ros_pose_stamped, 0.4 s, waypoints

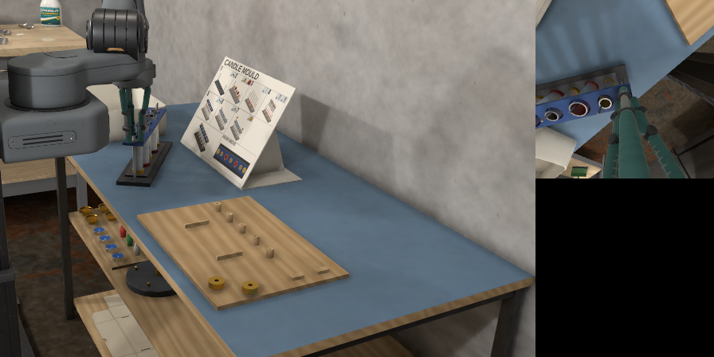R 346 349 133, 0 0 -100, -4 -100 0, 22. Base. Camera -216 -1269 693, 48 80 -37, 87 -50 5
pose: {position: {x: 0.3456, y: 0.3491, z: 0.1327}, orientation: {x: 1.000, y: -0.020, z: 0.000, w: 0.000}}
gripper: {position: 0.0218}
base: {forward: 0.0000, left: 0.0000, turn_left: 0.000}

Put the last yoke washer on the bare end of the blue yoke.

pose: {position: {x: 0.3457, y: 0.3493, z: 0.1324}, orientation: {x: 1.000, y: -0.020, z: 0.002, w: -0.002}}
gripper: {position: 0.0450}
base: {forward: 0.0000, left: 0.0005, turn_left: 0.000}
